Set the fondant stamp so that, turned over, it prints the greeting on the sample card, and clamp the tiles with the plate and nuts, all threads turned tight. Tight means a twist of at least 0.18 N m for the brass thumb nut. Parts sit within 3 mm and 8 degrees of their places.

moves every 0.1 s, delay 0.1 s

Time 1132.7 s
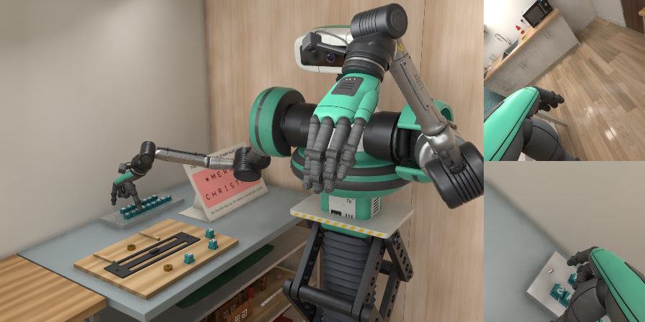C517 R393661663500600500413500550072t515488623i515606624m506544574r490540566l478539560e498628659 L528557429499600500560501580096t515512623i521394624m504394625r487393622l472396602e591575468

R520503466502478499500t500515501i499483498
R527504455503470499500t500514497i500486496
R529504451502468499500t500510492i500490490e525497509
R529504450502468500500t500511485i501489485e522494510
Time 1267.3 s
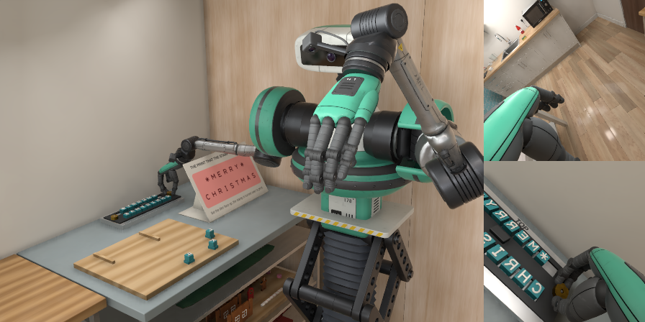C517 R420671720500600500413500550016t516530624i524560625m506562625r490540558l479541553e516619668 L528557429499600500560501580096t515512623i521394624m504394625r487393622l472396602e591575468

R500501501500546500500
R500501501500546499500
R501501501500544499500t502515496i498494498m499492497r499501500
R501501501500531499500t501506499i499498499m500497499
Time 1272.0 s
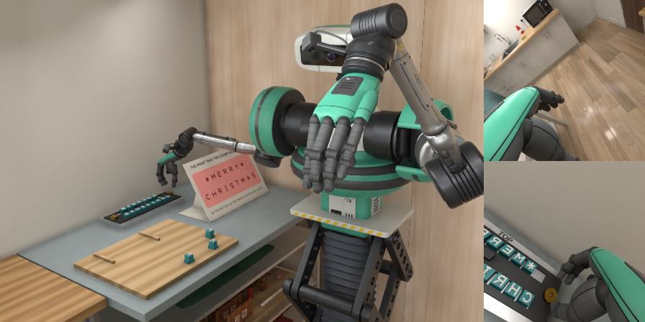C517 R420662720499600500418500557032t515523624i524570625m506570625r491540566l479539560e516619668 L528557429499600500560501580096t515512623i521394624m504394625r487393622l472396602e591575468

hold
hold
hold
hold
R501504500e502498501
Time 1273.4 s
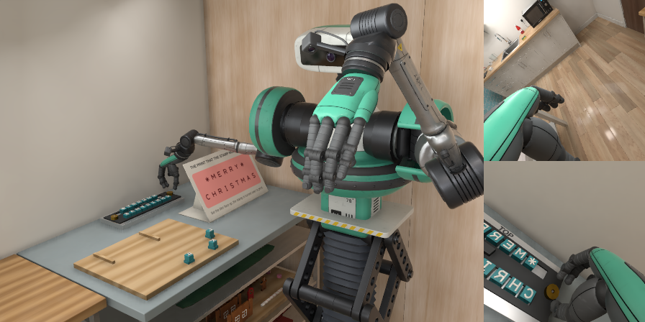C517 R421665720500600500418500557031t515523624i524570625m506570625r491540566l479539560e518619669 L528557429499600500560501580096t515512623i521394624m504394625r487393622l472396602e591575468

R497511496
R498511498
R500510500
R500508500
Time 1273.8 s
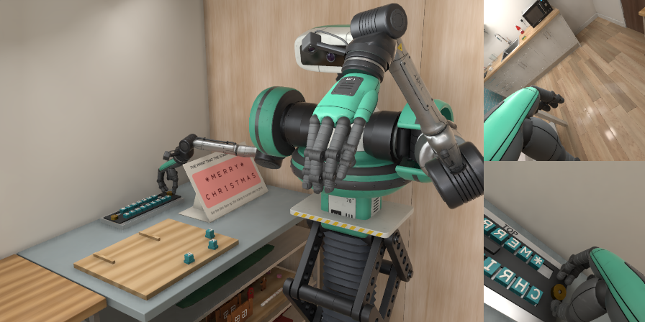C517 R420669719500600500418500557031t515524624i524569625m506570625r491540566l479539560e517620668 L528557429499600500560501580096t515512623i521394624m504394625r487393622l472396602e591575468

R500505500
R500502500
hold
hold
Re501496503
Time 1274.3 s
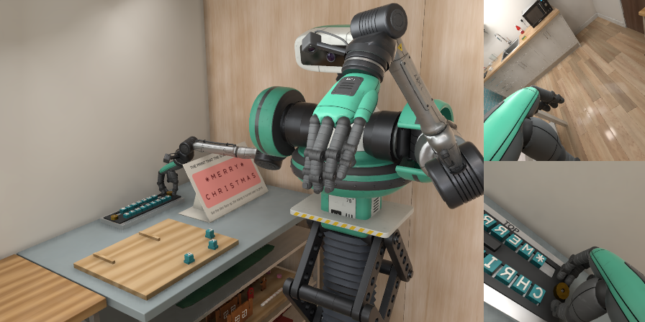C517 R420671719500600500418500557031t515524624i524569625m506570625r491540566l479539560e517621667 L528557429499600500560501580096t515512623i521394624m504394625r487393622l472396602e591575468

Re503487509
Re504478514
R500499501e504472516
R500499501500500500500e502470515
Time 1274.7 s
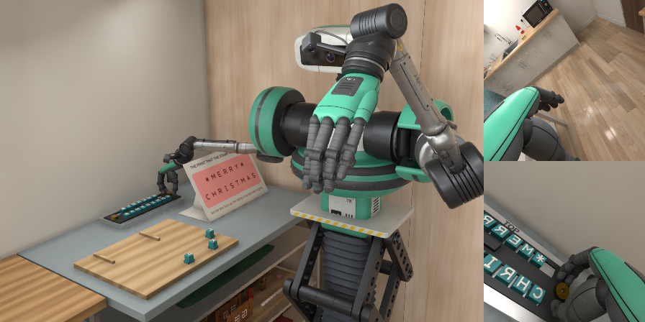C517 R420671719500600500418500557031t515524624i524569625m506570625r491540566l479539560e518616670 L528557429499600500560501580096t515512623i521394624m504394625r487393622l472396602e591575468

Re501470513
R500499500e499476510
Re500487505
hold
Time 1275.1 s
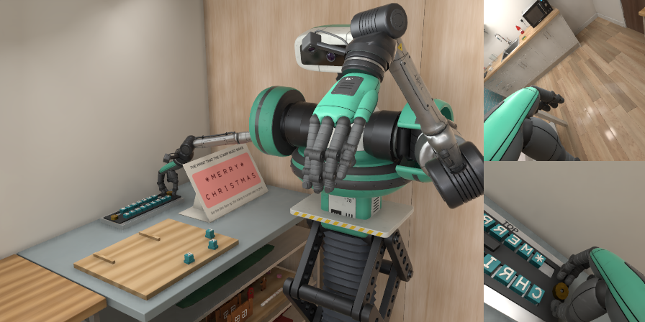C517 R421671719500600500418500557030t515524624i524569625m506570625r491540566l479539560e518605676 L528557429499600500560501580096t515512623i521394624m504394625r487393622l472396602e592575468

hold
hold
R500499500500485499500e500510496
R500499499500470499500e496522491
R500500499500461500500e489529487
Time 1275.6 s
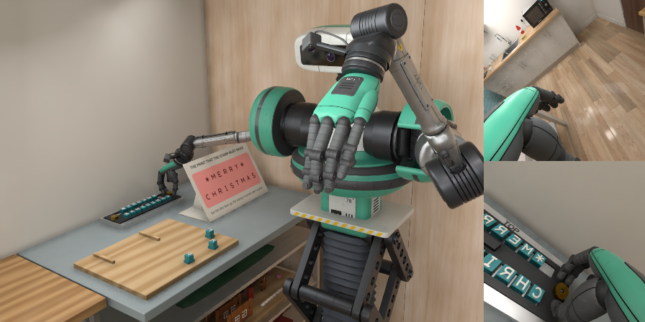C517 R420671719501600500415500552030t515524624i524569625m506570625r491540566l479539560e518605676 L528557429499600500560501580096t515512623i521394624m504394625r487393622l472396602e591575468

R500500500500461501500e479524488
R500501500500461500500
R499500500500461500500t500503500i500497500m500497500
R499500500500462500500t500505500i500495500m500495500
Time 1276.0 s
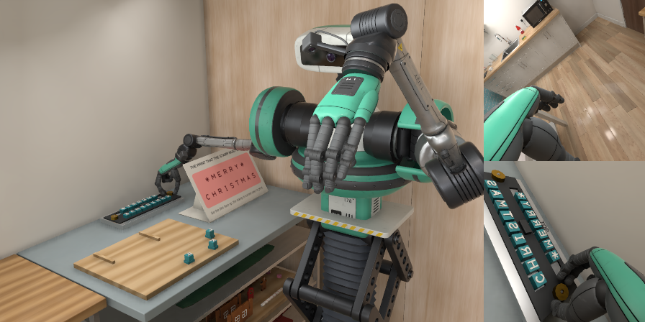C517 R421671719501600500400501502030t515524624i524569625m506570625r491540566l479539560e511614672 L528557429499600500560501580096t515512623i521394624m504394625r487393622l472396602e591575468

R500499500500465500500t500505500i500495500m500495500
R500499500500476500500t500499500i500495500m500495500
Rt499499500i500495500m500495500
Ri500494500m500495500
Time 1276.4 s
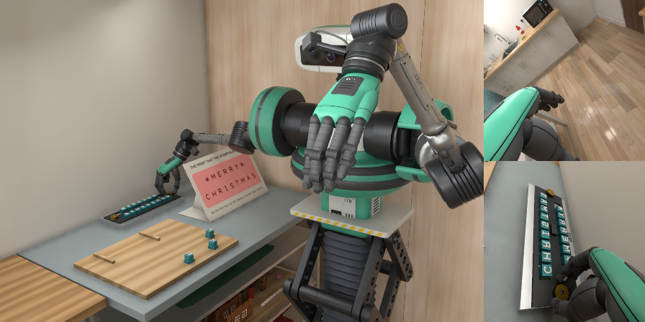C517 R420671719500600500409500458023t516526625i524564626m506564625r491540566l479539560e494607671 L528557429499600500560501580096t515512623i521394624m504394625r487393622l472396602e591575468

Ri500494500m500495500
R500500500501501500500i500494500m500500499
R501500500500502500500t499504499i499498499m500498499
R501501501500513500500t500512497i499497498m500495498r500500499l500500499
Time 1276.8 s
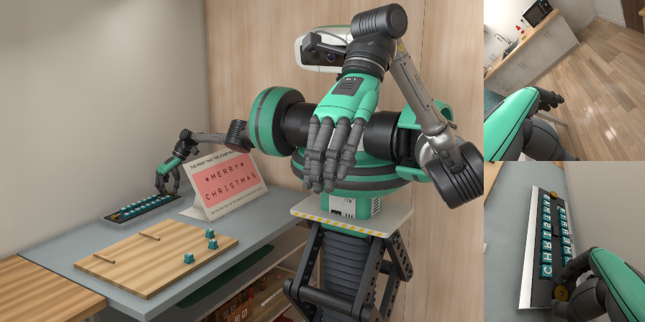C517 R420670719500600500410500456020t516524625i524558626m506560626r491540566l479539560e493607671 L528557429499600500560501580096t515512623i521394624m504394625r487393622l472396602e591575468

R501501502500526500500t501516496i498495497m500492497r500500497l501500497
R501501501501536500500
R501500500500541500500t500515497i498493498m500492497r499500497l501501497e542522496
R501500500500544500500t501516496i498492497m499491496r499500497l501500497
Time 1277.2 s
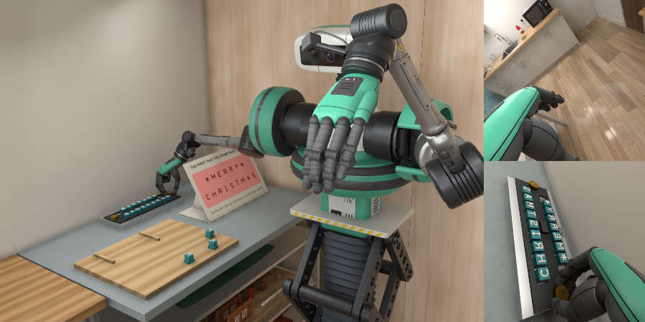C517 R420671719501600500401501484017t516527624i524558625m506561625r491540564l479539557e506612672 L528557429500600500560500580096t515512623i521394624m504394625r487393622l472396602e591575468

R501500501500545500500t501516495i498491497m499488495r500500497l500500498
R501501500501545500500r500500497l500500498e517510495
R502501500501545500500t502515496r500501497l500500498
R502501500500546500500m500489496l500501498
